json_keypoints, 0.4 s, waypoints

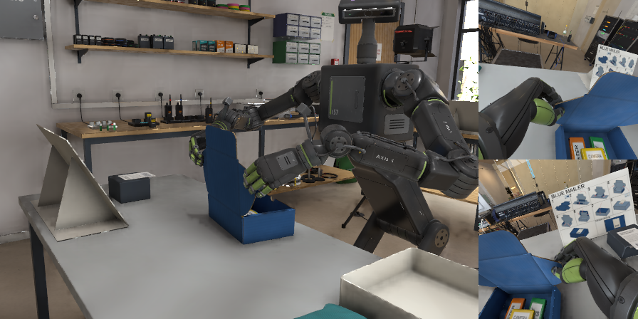R 545 -128 959, 22 76 -61, 96 -27 2, 0, tips 16 41 124, 22 53 125, 4 54 125, -13 54 121, -27 50 109. L 552 189 962, 17 -78 -61, -98 -21 0, 0, tips 15 -41 123, 21 -54 124, 4 -54 125, -13 -54 121, -28 -53 109. Base. Camera 1013 1016 1202, -45 -87 -20, -89 46 1
{"right": {"points": [518.8, -219.6, 1032.3, 535.8, -125.4, 959.3, 555.1, -130.7, 959.7], "thumb": [15.6, 40.9, 124.0], "index": [21.9, 53.4, 124.9], "middle": [4.0, 53.7, 125.2], "ring": [-12.9, 53.6, 121.5], "little": [-27.1, 50.1, 109.0]}, "left": {"points": [532.3, 282.6, 1035.1, 542.4, 187.3, 962.1, 561.9, 191.6, 962.0], "thumb": [15.5, -41.0, 122.8], "index": [20.5, -54.4, 123.8], "middle": [4.2, -53.9, 125.3], "ring": [-12.8, -53.8, 121.5], "little": [-27.9, -53.0, 109.3]}, "base": [0.0, 0.0, 0.000]}

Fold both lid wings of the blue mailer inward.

{"right": {"points": [464.3, -193.4, 1032.8, 506.3, -106.9, 960.2, 523.3, -117.4, 960.3], "thumb": [17.2, 60.8, 114.9], "index": [20.2, 43.5, 120.8], "middle": [4.7, 48.3, 122.1], "ring": [-12.1, 50.7, 120.5]}, "left": {"points": [476.4, 258.5, 1036.0, 512.0, 169.5, 963.0, 529.7, 178.9, 962.9], "thumb": [16.6, -55.5, 117.0], "index": [20.3, -48.1, 121.7], "middle": [4.2, -45.8, 122.2], "ring": [-12.3, -50.8, 120.3], "little": [-27.8, -52.6, 109.3]}, "base": [0.0, -0.1, 0.000]}
